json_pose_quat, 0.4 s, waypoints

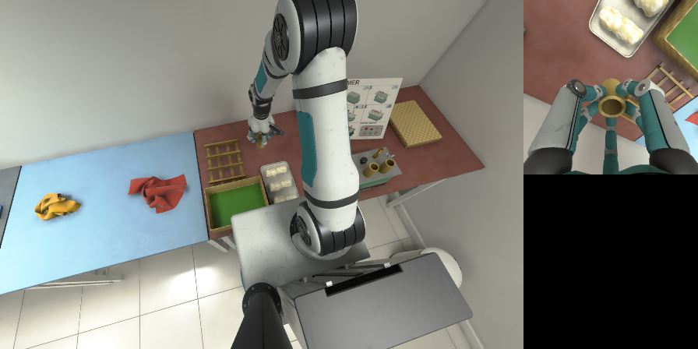R 531 26 169, 1 0 -100, 35 94 0, 34, tips 0 -24 146, 25 -9 146, 16 21 147, -14 21 146, -23 -7 146. Base. Camera 2 171 936, 41 -12 -90, -27 -96 0
{"arm": {"position": [0.531, 0.026, 0.169], "rotation": [0.004, 0.177, 0.984, 0.001], "gripper": 0.034, "thumb": [0.000, -0.024, 0.146], "index": [0.025, -0.009, 0.146], "middle": [0.016, 0.021, 0.147], "ring": [-0.014, 0.021, 0.146], "little": [-0.023, -0.007, 0.146]}, "base": [0.000, 0.000, 0.000]}

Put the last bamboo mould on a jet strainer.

{"arm": {"position": [0.443, -0.087, 0.193], "rotation": [0.002, 0.243, 0.970, -0.002], "gripper": 0.020, "thumb": [0.000, -0.012, 0.140], "index": [0.008, -0.003, 0.138], "middle": [0.005, 0.004, 0.137], "ring": [-0.005, 0.006, 0.137], "little": [-0.004, 0.000, 0.137]}}
